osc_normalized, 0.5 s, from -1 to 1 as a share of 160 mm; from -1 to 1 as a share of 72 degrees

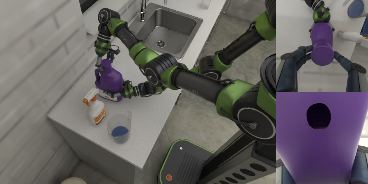R 699 17 1008, 99 10 -4, 10 -99 0, 84, tips 0 -52 144, 12 50 146, -12 50 147. L 703 17 1189, 0 1 -100, 1 100 1, 49, tips 0 36 145, 12 -30 146, -12 -31 146. Camera 253 552 1952, 25 -50 -83, -88 -47 2

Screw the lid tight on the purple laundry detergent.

[0.000, 0.000, 0.000, 0.000, 0.000, 0.000, -0.10, 0.000, 0.000, 0.000, 0.000, 0.000, 0.000, 0.000, 0.000, 0.000, -0.001, -0.003, 0.001, 0.000, 0.006, -0.634, 0.46, 0.000, 0.000, 0.000, 0.000, 0.000, 0.000, 0.000, 0.000, 0.000]
